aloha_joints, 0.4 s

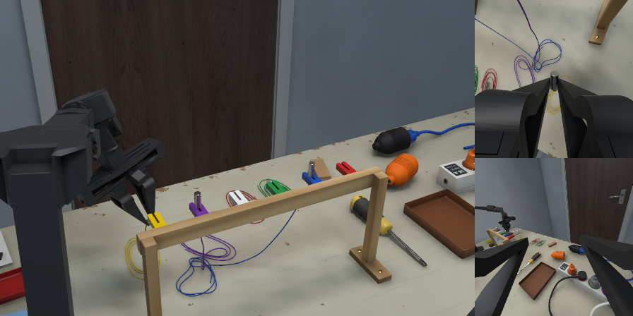R joints -70 -32 137 78 111 78, 268 -500 317, 72 69 -10, 68 -73 -10, 66. L joints 18 11 98 22 78 28, 400 284 123, -21 -31 -93, -30 92 -24, 9. Camera -404 472 739, 78 -34 -53, -39 -92 1
[0.309, 0.200, 1.704, 0.377, 1.362, 0.481, 0.14, -1.224, -0.563, 2.390, 1.355, 1.943, 1.355, 1.00]

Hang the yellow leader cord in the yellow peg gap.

[0.232, 0.255, 1.588, 0.523, 1.620, 0.586, 0.10, -1.224, -0.563, 2.390, 1.355, 1.943, 1.355, 1.00]
